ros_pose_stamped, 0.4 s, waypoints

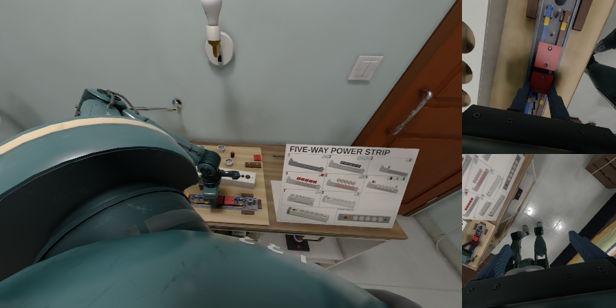R 367 -196 437, 0 0 -100, 0 -100 0, 110. L 250 336 43, 0 0 -100, -73 -69 0, 35. Base. Head 47 45. Camera 85 60 601, 48 52 -70, 73 -68 0
right_pose: {position: {x: 0.3675, y: -0.1957, z: 0.4373}, orientation: {x: -1.000, y: 0.000, z: 0.000, w: 0.000}}
right_gripper: {position: 0.1100}
left_pose: {position: {x: 0.2500, y: 0.3356, z: 0.0432}, orientation: {x: -0.918, y: 0.396, z: 0.000, w: 0.000}}
left_gripper: {position: 0.0352}
base: {forward: 0.0000, left: 0.0000, turn_left: 0.000}
head: {pan: 0.824, tilt: 0.778}

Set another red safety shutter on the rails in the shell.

right_pose: {position: {x: 0.3675, y: -0.1956, z: 0.4370}, orientation: {x: -1.000, y: 0.000, z: 0.000, w: 0.000}}
left_pose: {position: {x: 0.2499, y: 0.3354, z: 0.0424}, orientation: {x: -0.918, y: 0.396, z: 0.000, w: 0.001}}
left_gripper: {position: 0.0452}
